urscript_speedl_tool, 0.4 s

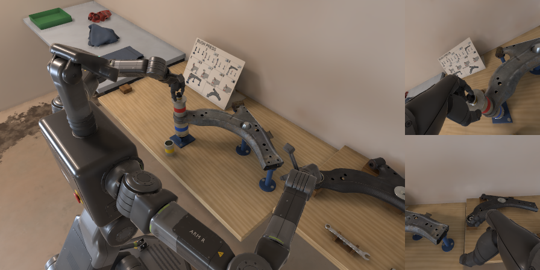R 305 782 640, -21 80 56, 94 0 35, 76, tips 15 1 125, 24 92 126, 6 92 125, -10 41 66, -21 39 59. L -119 782 1102, 2 100 1, -50 2 -87, 23, tips 15 -21 125, 14 -76 126, 6 -44 74, -10 -40 66, -22 -40 59. Base. Camera 1833, -1 68 73, 100 1 0

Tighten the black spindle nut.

speedl(in_tool([0.000, -0.005, -0.003, 0.00, 0.00, 0.00]), a=5) # right
rq_move(52) # right
set_thumb([0.000, 0.000, 0.000]) # right
set_index([0.000, 0.000, 0.000]) # right
set_middle([0.000, 0.000, 0.000]) # right
set_ring([0.000, 0.000, 0.000]) # right
set_little([0.000, 0.000, 0.000]) # right
speedl(in_tool([0.009, -0.044, 0.005, 0.00, 0.00, -0.27]), a=5) # left
rq_move(218) # left
set_thumb([0.000, -0.005, 0.000]) # left
set_index([-0.005, -0.042, 0.016]) # left
set_middle([0.000, 0.000, 0.000]) # left
set_ring([0.000, 0.000, 0.000]) # left
set_little([0.000, 0.000, 0.000]) # left
set_base([-0.002, 0.000, 0.003])
